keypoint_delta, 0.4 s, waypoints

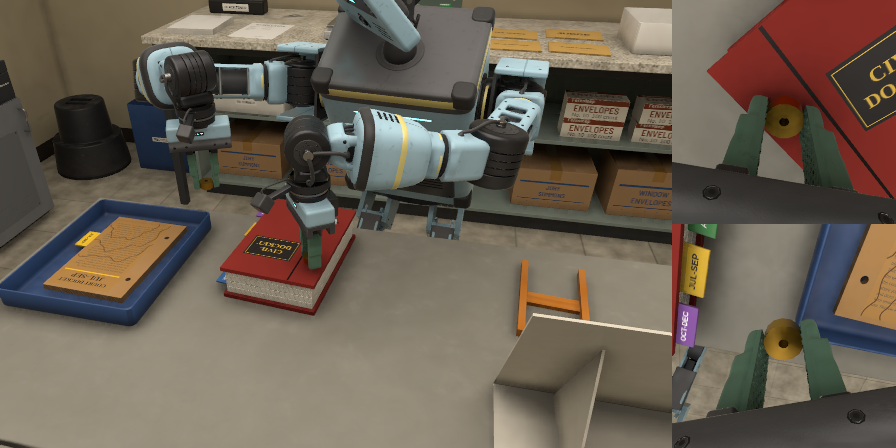R -253 492 941, 0 100 1, -97 0 -22, 25. L -46 548 770, 0 100 0, -37 0 93, 26. Base. Camera 632, 0 53 85, 100 1 0

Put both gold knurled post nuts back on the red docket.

R500500500475500494524500506 L500501500508500476492500524 B500500500
